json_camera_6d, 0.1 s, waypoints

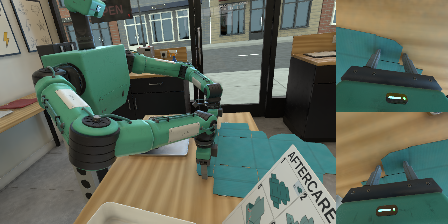R 147 222 763, 12 89 43, 28 -45 85, 60. L 243 92 1049, 9 94 33, 30 -34 89, 60. Base. Camera 525, -11 -92 -38
{"right": {"position": [0.147, 0.222, 0.763], "rotation": [-0.951, -0.018, 0.308, 0.283, -0.448, 0.848], "gripper": 0.060}, "left": {"position": [0.243, 0.092, 1.049], "rotation": [-0.951, -0.014, 0.310, 0.296, -0.338, 0.893], "gripper": 0.060}, "base": [0.000, 0.000, 0.000]}

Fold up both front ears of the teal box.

{"right": {"position": [0.146, 0.217, 0.774], "rotation": [-0.951, -0.015, 0.309, 0.281, -0.457, 0.844], "gripper": 0.060}, "left": {"position": [0.235, 0.096, 1.040], "rotation": [-0.951, -0.021, 0.309, 0.299, -0.325, 0.897], "gripper": 0.060}, "base": [0.000, 0.000, 0.000]}
